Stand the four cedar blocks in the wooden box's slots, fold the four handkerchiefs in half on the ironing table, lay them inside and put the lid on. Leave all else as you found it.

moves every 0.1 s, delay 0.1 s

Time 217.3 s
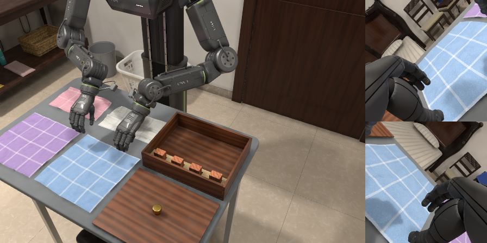C542 R414696458495599487465486407042t513512605i518567605m503566605r489567602l477568592e388656553 L451696437491599489562514577042t513488605i517433605m503433605r489434602l477432591e533653501

R479508467506501497500 L480507465505501496500
R479507466506501497500 L480507464505501496500
R480508467505501498500e509477465 L480508465505501496500
R483512470504501498500e511477467 L482511469504501496500
R486516476503501499500e511478470 L485514475
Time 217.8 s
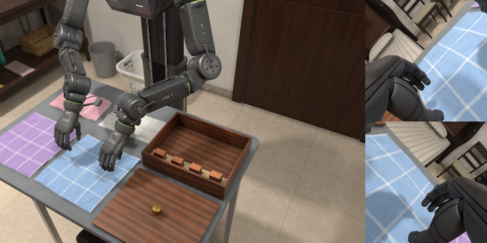C542 R406700444498600496463496407042t513512605i518567605m503566605r489567602l477568592e392647538 L443700422497600497564504577042t513488605i517433605m503433605r489434602l477432591e516650488

R490519486e510482477 L491518485501500499500
R494519494e508487484 L495519493
R498516499e506491490 L498517499
R499512501e506494493 L499514501
L500508501
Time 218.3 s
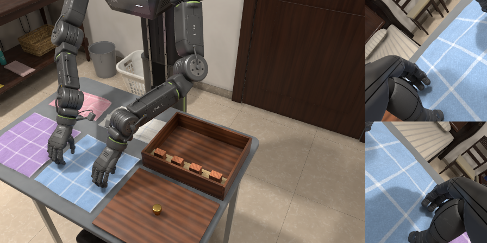C542 R403709439499600498462498407042t513512605i518567605m503566605r489567602l477568592e395641531 L440709417499600499564502577042t513488605i517433605m503433605r489434602l477432591e508650486

R499502502
hold
hold
hold
R500500501
R500501501 L500501501
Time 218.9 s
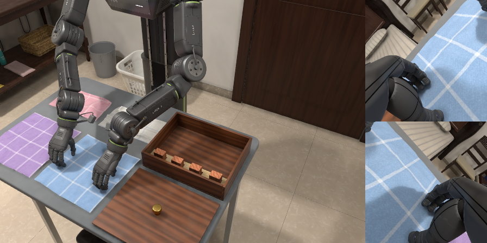C542 R403710439499600498462498407042t513512605i518567605m503566605r489567602l477568592e395641531 L440710417499600499564502577042t513488605i517433605m503433605r489434602l477432591e508650486

R500502501 L500503501
R500503502 L500504501
L500504502
hold
R499503501
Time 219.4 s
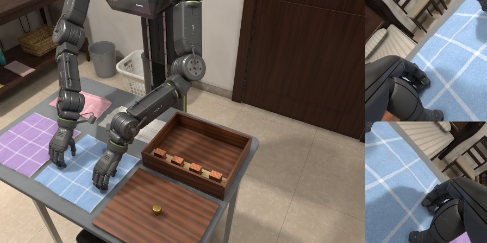C542 R403710439499600498462498407041t513513605i518567605m503566605r489567602l477568592e396641531 L440710417499600499564502577041t512487604i517433605m503433605r489434602l477432591e507650486

Rt500499500
L500503501
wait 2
Rt500505500i500495500m500495500r500495500l500497500 Lt500495500i500505500m500504500r500505500l500506500
hold
Ri500495500m500495500r500495500l500497500 Li500505500m500504500r500505500l500506500
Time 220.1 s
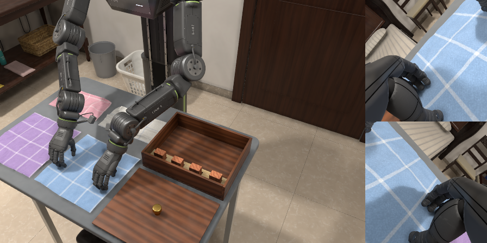C542 R403710439499600498462498407039t513513604i518564605m503564605r489564602l477567592e396641530 L440710417499600499564502577039t512487604i517436605m503435605r489436602l477435592e507650486

Rt500505500i500496500m500495500r500495500l500496500 Li500504500m500504500r500505500l500505500
Ri500496500m500495500r500495500 Lt500495500i500504500m500504500r500505500l500506500
Rt500505500i500496500m500495500r500495500l500496500 Lt500498500i500504500m500504500r500505500l500505500
Rt500506500i500496500m500495500r500495500l500496500 Lt501500500i500504500m500504500r500505500l500505500
Ri500496500m500495500r500495500l500496500 Li500504500m500504500r500505500l500505500
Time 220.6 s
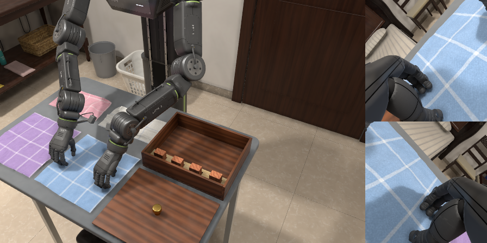C542 R403710439499600498462498407031t513514605i518558605m503556605r489556602l477561592e397641530 L440710417499600499564502577032t512487604i517443605m503442605r489444602l477443592e507649486

Rt500502500i500496500m500495500r500495500l500495500 Li500504500m500504500r500505500l500505500
Ri500496500m500495500r500495500l500495500 Lt500499500i500504500m500504500r500505500l500505500
Ri500496500m500495500r500495500l500494500 Li500504500m500504500r500505500l500505500
Ri500495500m500495500r500495500l500494500 Li500504500m500504500r500505500l500505500
Ri500495500m500495500r500495500l500494500 Li500504500m500504500r500505500l501505500
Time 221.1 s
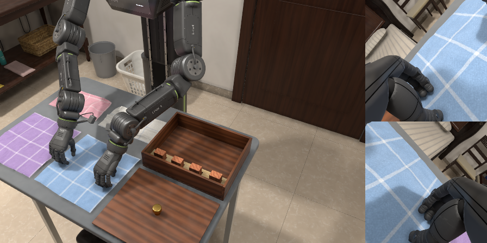C542 R403710439499600499462498407024t512513605i518551605m503548606r489548602l476552592e396641530 L440711417499600499564502577026t512487604i517449605m503448605r489452602l476452592e507649486

Ri500495500m500494500r500494500l500494500 Li500504500m500504500r500506500l501505500
Ri500495500m500494500r500494500l501494500 L500504501i500504500m500504500r500506500l500505500
Ri500495500m500494500r500494500l501494500 Li500505500m500504500r500506500l500505500
Ri500495500l500494499 Li500505500m500504500
Ri500494499l500495499 Li500506499m500504500
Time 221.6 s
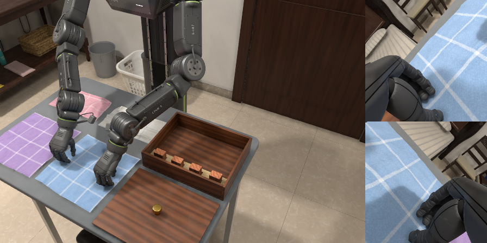C542 R403710439499600498462498407017t513513605i518544606m503540606r489540603l477544592e396641530 L439710416498600498564502577022t512488604i517453606m503454605r489460603l476459592e507649486

Rt500506500i500496499 Li500502499m500504500
Rt501522496i499493497m501495497 L501504502i500501499m500505500
Rt503537488i498486493m501492495 Lm500505500
Rt505544481i497482490m501490494 Lt501487499i500504499m500501499
Rt504534483i498485491 Lt502472494i499511496m501503498
